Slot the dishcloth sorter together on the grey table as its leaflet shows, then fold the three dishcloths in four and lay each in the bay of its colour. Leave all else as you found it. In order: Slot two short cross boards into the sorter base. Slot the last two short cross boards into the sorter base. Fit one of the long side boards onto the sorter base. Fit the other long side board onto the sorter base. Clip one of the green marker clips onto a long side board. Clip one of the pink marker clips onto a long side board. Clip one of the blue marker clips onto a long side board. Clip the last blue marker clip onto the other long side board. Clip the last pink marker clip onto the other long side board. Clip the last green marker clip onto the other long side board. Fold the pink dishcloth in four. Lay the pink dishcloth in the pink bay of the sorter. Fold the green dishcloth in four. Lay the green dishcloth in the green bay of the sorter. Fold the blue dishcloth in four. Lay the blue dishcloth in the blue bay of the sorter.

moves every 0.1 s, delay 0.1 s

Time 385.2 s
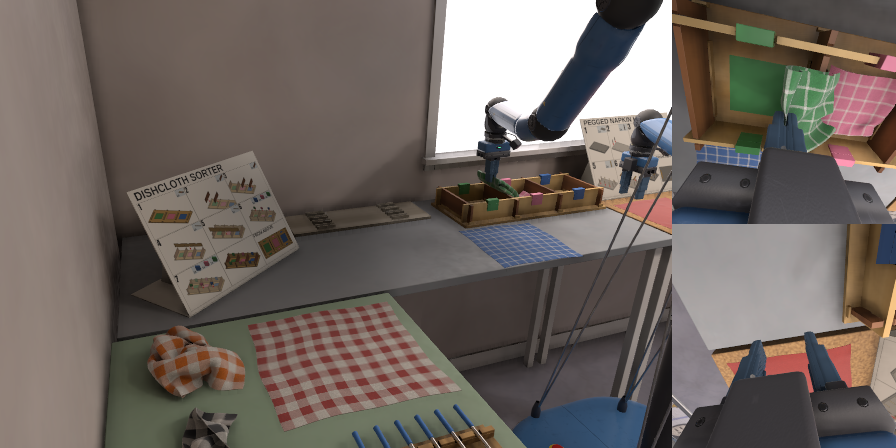C522 R733633642499600501466499594048e742582562 L626629662502600501595498531003e633563582

L491513496501500499500
L492513497501500498500
L492512497501500498500
L493510498
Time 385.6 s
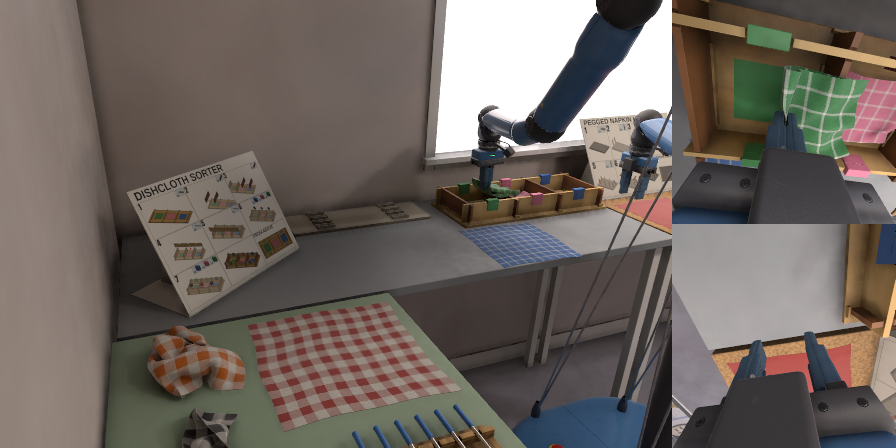C522 R733633642499600501466499594048e742582562 L622634660505600502595495532003e631563581

L494508498501500499500
L496505499
L498503499
hold
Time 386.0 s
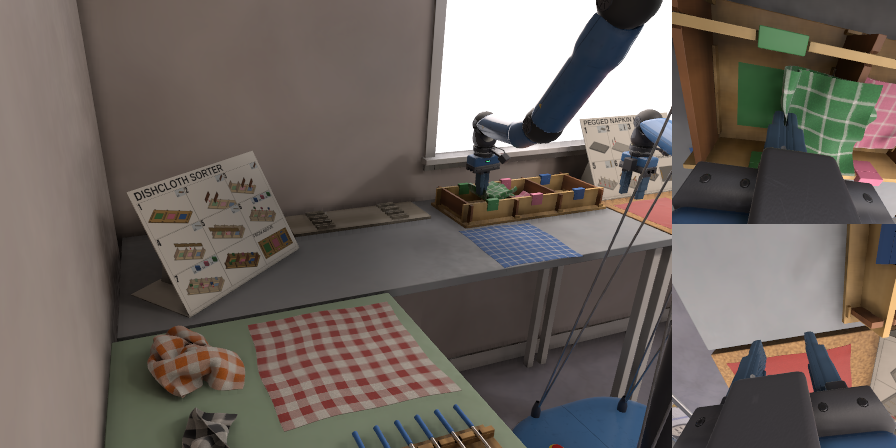C522 R733633642499600501466499594048e742582562 L619638660506600504595493531003e630564580

L500501499
hold
hold
L500499500
